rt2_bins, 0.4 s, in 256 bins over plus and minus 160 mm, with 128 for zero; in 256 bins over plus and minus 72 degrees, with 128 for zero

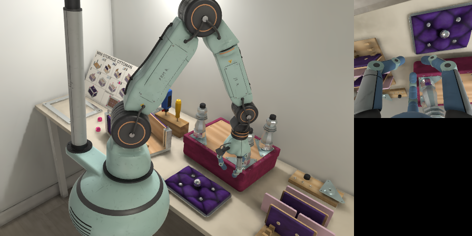R 292 -222 187, 0 0 -100, 66 75 0, 41, tips 0 -28 146, 25 14 147, -25 14 146. Base. Camera -518 -605 903, 66 55 -51, 66 -75 6

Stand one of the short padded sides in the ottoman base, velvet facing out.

0 131 54 122 128 127 93 182 128 128 128 128 128 128 128 128 128 128 128 128
